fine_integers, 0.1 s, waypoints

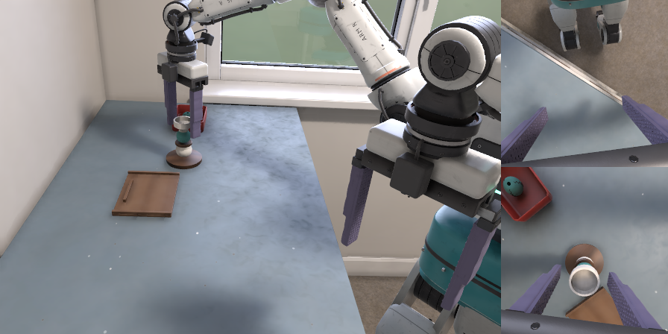R 236 -708 96, 0 0 -100, -3 100 0, 80. L 366 -74 193, 0 0 -100, 0 100 0, 128. Base. Camera 781 78 555, -61 -61 -51, -73 68 6
23552,-70820,9643,514,-31393,14,8043,36569,-7437,19311,7,-31409,-13,12800,0,0,0

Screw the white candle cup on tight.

23527,-70774,10551,647,-31349,59,8043,36517,-7383,19286,2,-31414,1,12800,52,21,8
